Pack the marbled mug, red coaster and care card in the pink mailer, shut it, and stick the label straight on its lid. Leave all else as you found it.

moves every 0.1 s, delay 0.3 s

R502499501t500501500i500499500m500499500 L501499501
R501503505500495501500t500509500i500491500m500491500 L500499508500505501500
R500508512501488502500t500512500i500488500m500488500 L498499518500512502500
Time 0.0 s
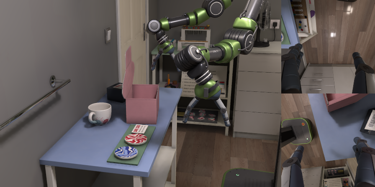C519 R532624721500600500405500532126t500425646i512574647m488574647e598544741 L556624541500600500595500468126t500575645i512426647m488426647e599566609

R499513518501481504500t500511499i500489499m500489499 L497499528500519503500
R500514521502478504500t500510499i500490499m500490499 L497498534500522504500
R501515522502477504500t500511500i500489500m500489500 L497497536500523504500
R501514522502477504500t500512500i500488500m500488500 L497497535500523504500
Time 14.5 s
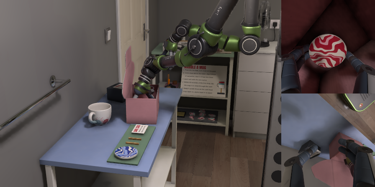C519 R532621723473595486545500411054t500464646i512535646m488535646e636584687 L499664671500600500417500444089t500553646i512447647m488447647e565572621

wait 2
Lt500495500i500505500m500504500
Lt500501500i500500501m500500501
Lt500501500i500498500m500498500
Lt500502500i500497500m500497500
Lt500503500i500496500m500496500
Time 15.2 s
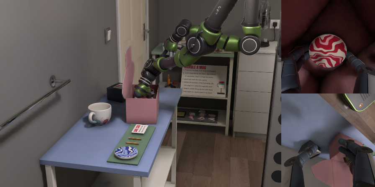C519 R532621723473595486545500411054t500464646i512535646m488535646e636584687 L499667671500600500417500444090t500554645i512447647m488447647e563570622

Lt500508500i500493500m500492500
Lt500513500i500487500m500487500
Lt500511500
Lt500507500
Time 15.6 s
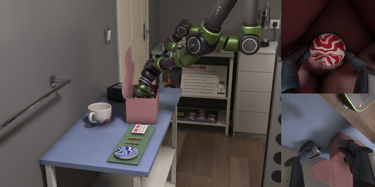C519 R532621723473595486545500411054t500464646i512535646m488535646e636584687 L499667671500600500417500444095t500556646i512444647m488444647e563570622

hold
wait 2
L501492499
L501480499
L501464499
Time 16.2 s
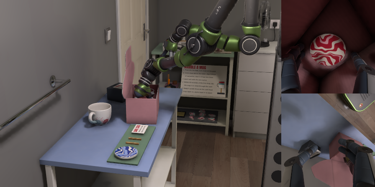C519 R532621723473595486545500411054t500464646i512535646m488535646e636584687 L499667671500600500417500444123t500570646i512431647m488431647e563570622

L501450499
L501440499
L501435499
L502433498
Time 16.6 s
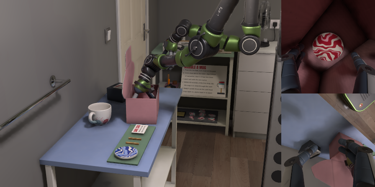C519 R532621723473595486545500411054t500464646i512535646m488535646e636584687 L499660671500600500417500444123t500570646i512431647m488431647e566573620

L504432496
L507432493500498499500
L510431489500496500500
L511434482501493500500
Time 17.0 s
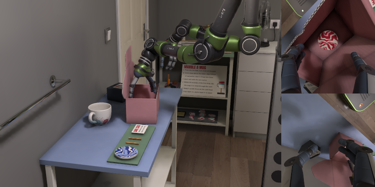C519 R532621723473595486545500411054t500464646i512535646m488535646e636584687 L500638671500600501417500444123t500570646i512431647m488431647e570576615

L511438472501490500500
L508454458501487500500
L503476445500484499500
L498501438500482499500
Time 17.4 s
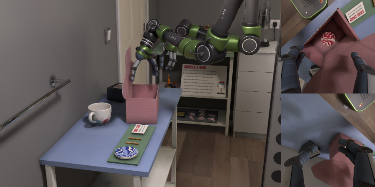C519 R532621723473595486545500411054t500464646i512535646m488535646e636584687 L502616667499600502420500440123t500570646i512431647m488431647e572577612

L494519436500481498500
L493532439500481499500
L492539442500482499500
L492544446499482499500
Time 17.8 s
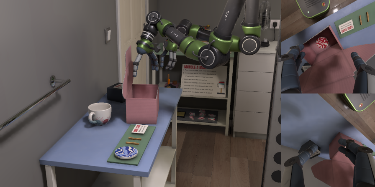C519 R532621723473595486545500411054t500464646i512535646m488535646e636584687 L503608649500600503432502426123t500570646i512431647m488431647e574580606

L491547449499482499500
L492551455499482500500
L492556462499483500500
L493560476498484501500
